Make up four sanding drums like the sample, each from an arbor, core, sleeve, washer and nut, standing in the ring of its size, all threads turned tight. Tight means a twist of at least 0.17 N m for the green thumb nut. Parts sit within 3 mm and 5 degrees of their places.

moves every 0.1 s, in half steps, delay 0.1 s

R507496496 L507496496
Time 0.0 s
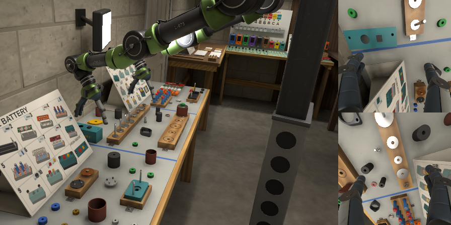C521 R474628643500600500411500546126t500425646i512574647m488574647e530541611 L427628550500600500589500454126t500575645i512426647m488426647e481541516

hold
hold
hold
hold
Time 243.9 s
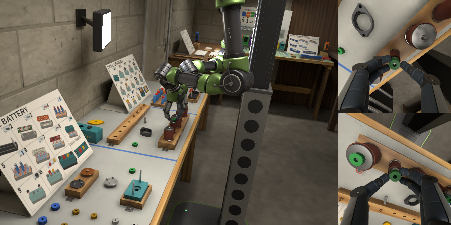C521 R526636622500600500543499410022t500480645i512519646m488518646e595570669 L517636584500600499581501558021t500521644i512483646m488483645e574568524

R500496500500346503500m500501500 L502496499500346500500i500497500m500498500
R500496497500344503500i500501500m500502500 L500494500501346502500t500501501i500496501m500497501
R499496498500356503500t500499501m500502501 L499496498501358502500
R499496498500372503500t500498501i500502501m500502501 L498496501503372503500t500501501m500498501
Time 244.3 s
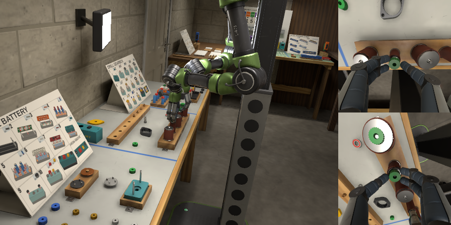C521 R526636622502600500595498468024t500479645i512520646m488519646e604565676 L517636584501600498516502599024t500522645i512480646m488480646e582563515

R499496498498388504500t500501501i500498501m500499501 L498496501504388505500t500498500i500503500m500502500
R496498498498420504500t500504500i500496500m500496500 L498498504505420503500t500496500i500505500m500504500
R496500498495458504500t500505500i500495500m500495500 L498500504505456503500t500498500i500505500m500505500
R497502500497508503500t500501499i500499499m500499499 L498502501503508503500t500500501i500501500m500499500
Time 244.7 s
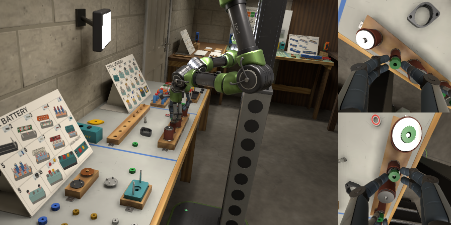C521 R526635622501600501597499523021t500480646i512518647m488518647e612563675 L517635584501600499461502592021t500520645i512482647m488482646e581561506

R500502500498550501500t500505498i500495499m500496499 L500502500501550502500t500497499i500502499m500501499
R500502503500582500500t500507497i500493498m500495498 L500502500500582500500t500491497i500505498m500505498
R498502501500610500500t500506498i500495499m500497499 L500502503500610500500t500485494i500511496m500511496
R498500501501632502500t500507498m500497499 L503500503502632499500m500510497
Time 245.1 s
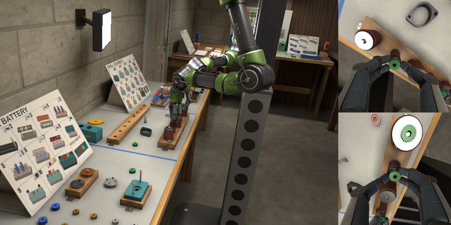C521 R526636622501600500600499507017t500481645i512517646m488515646e609563676 L517636583500600499476501597018t500519645i512485646m488483646e582561509

R498500501501646502500t500508497i500495498m500497499 L503500503503646500500
R498500501503654503500t500509497i500494498m500495499 L503498500503654497500
R501500502501656502500t500510496i500492497m500494498 L503500500503656497500i500508497
R503500500503652500500t500509497i500493498m500495498 L502498499502652496500t500491497i500506498m500507498
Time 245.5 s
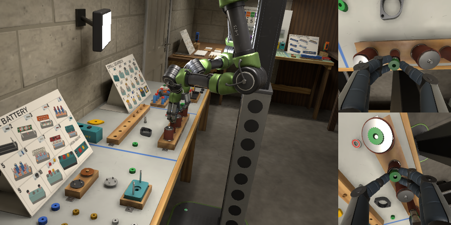C521 R526636623501600499580499440016t500482644i512516646m488515645e599568674 L517636584499600499546502589015t500517644i512486645m488485645e579566520

R503500500503616500500t500503499i500497499m500498499 L502498499500616497500t500496499i500502499m500503499
R502498499503564500500t500499500i500501500m500501500 L503498500500564497500t500501500i500499500m500499500
R502498499502490499500t500498500i500502500m500502500 L503498500499490498500t500502500i500498500m500498500
R500498497502424499500t500497500i500503500m500503500 L503498500499424498500t500503500i500497500m500497500
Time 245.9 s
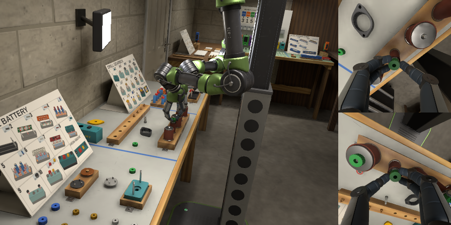C521 R526636623499600499525500403018t500482644i512517646m488515645e593571666 L517636584499600500591501542017t500519645i512485646m488484646e571570525

R502498499502378499500 L503498500499378498500i500498500
R502496499501356502500 L501496502500356500500
R500496500501348502500i500502500m500503500 L501496502501348502500
R499494498498346501500t500499501m500503501 L498494501501346502500t500499500
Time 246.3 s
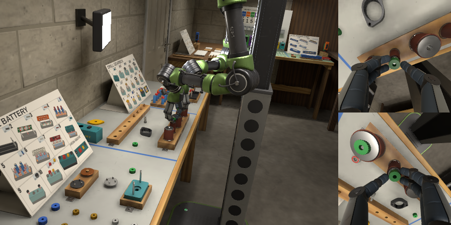C521 R526636622501600500567499426023t500479644i512520646m488518645e597569671 L517636584500600499562501579022t500521645i512483646m488481646e577567522

R499496498498356501500i500502500m500503501 L497496500503356503500i500497500m500499500
R499496498497372503500t500499501 L497496500503372503500
R497496497497388505500t500502500i500497500m500498500 L498496501504388505500t500499501i500502501m500501501
R496498498497420505500t500505500i500496500m500496500 L498498504505420503500t500501501i500503501m500503501
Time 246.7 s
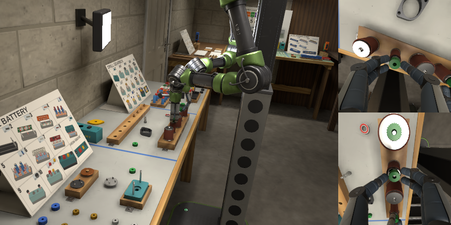C521 R527636622503600501600498493027t500478645i512522646m488521646e607565676 L517636583501600497489503599023t500521645i512481646m488480646e582562512

Ri500496500m500496500
R496500498498480504500t500499500i500496500m500496500 Lt500498500i500501500m500501500
Rt500502499i500499500m500499500 L498500501t500493498i500503499m500503499
Rt500506497i500495498m500497498 Lt500488496i500507497m500507497
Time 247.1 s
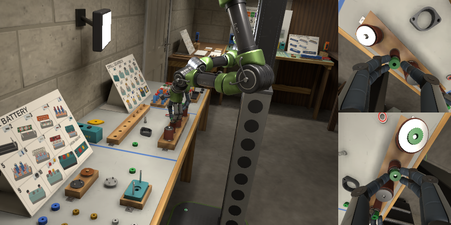C521 R526636622500600500596500528020t500480645i512519647m488517646e613563675 L517636584501600500456500590020t500520646i512483647m488483647e580560506

Rt500511496i500492497m500494497 Lt500488496i500509497m500508497
R500500500t500508497i500493497m500495498 Li500509497m500508497
Ri500494498m500496499 Li500510497m500509497
R500500500500504500500t500507498i500493498 L500500500500502500500t500490496
R501500502500528500500 L502500499500526500500
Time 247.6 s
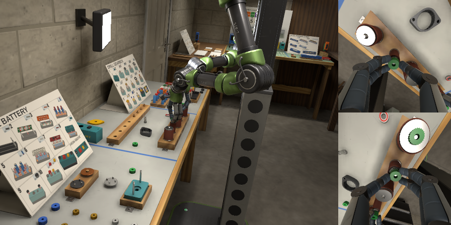C521 R526636622500600500596500528017t500483644i512518646m488516645e613563675 L517636584500600500456500590016t500517645i512484646m488484646e580560506

R501500502500558500500 L502502499500556500500t500489496
R501500502500584500500 L503502500500584500500i500510496m500509497
R500500503500610500500t500508497m500495499 L501502502500612500500
R498500501500632500500t500510497i500492498 L501502502502632499500
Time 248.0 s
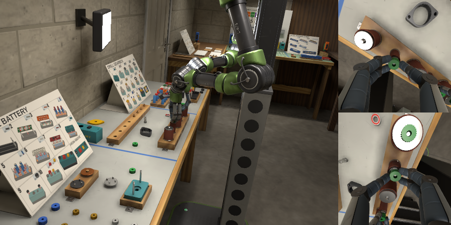C521 R526636622500600500600500507016t500483644i512517646m488515645e609563677 L517636584500600499476501597015t500517645i512485646m488485646e582561510

R500500503501646502500t500511496i500491497m500494498 L501502502502648499500
R501500502503654500500t500512495m500493497 L503500500503654497500
R501500502503656500500 L503500500503658497500
R501500502503652500500t500509497i500493498m500495499 L503500497500652497500t500491497i500508498m500507498
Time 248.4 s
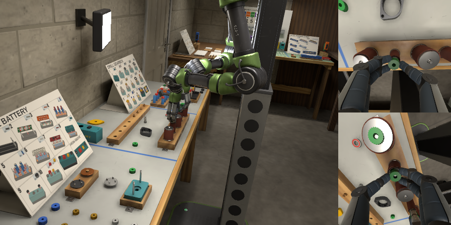C521 R526636623500600499580499440016t500483644i512517646m488515645e599568674 L517636584499600499545502589015t500517645i512485646m488485646e579566520

R503500500504616499500t500503499i500497499m500498499 L503500497500616497500t500496499i500503499m500503499
R503500500504566499500t500499500i500501500m500501500 L502500499499566496500t500501500i500499500m500499500
R502500499502492499500t500498500i500502500m500502500 L502500499500492497500t500502500i500498500m500498500
R502498499502426499500t500497500i500503500m500503500 L500500500499426498500t500503500i500497500m500497500
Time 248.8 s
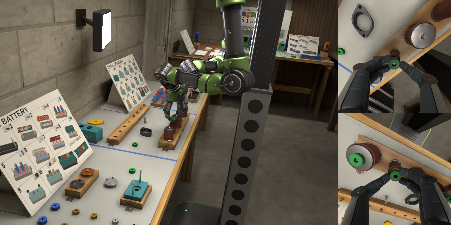C521 R526636623499600500526500403018t500482644i512518646m488515646e593571666 L517636584499600500591501542017t500518645i512484646m488484646e571570525

R502498499500380500500 L502498499500378500500m500497500
R502496499500356500500 L501496502500356500500t500502500
R500496500501348502500i500501500m500503500 L501496502500348500500
R499494498501346502500t500499501i500501500m500503501 L500496500501346502500
